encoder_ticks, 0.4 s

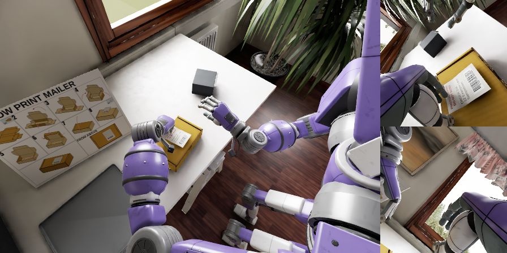R joints 24 32 -42 131 108 63 -108, 467 -148 898, 84 -24 -49, 50 1 86, 31, tips 15 24 125, 21 70 125, 4 70 125, -12 70 122. L joints 92 26 -72 82 80 -56 -37, 561 -11 813, 14 1 -99, -13 99 -1, 33, tips 15 -24 125, 21 -74 126, 4 -70 125, -12 -71 121. Torso joints 379. Base. Camera 302 250 1464, 26 -46 -85, -85 -53 3
2324,2411,1566,3538,3272,2764,815,31,15,24,125,21,70,125,4,70,125,-12,70,122,3098,2343,1229,2985,2953,1412,1626,33,15,-24,125,21,-74,126,4,-70,125,-12,-71,121,379,0,0,2048

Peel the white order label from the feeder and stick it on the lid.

2325,2411,1566,3539,3272,2764,814,32,15,24,125,21,70,125,4,70,126,-12,70,122,3107,2356,1220,3038,2912,1397,1701,31,15,-24,125,20,-70,126,4,-70,125,-12,-72,121,379,0,0,2048
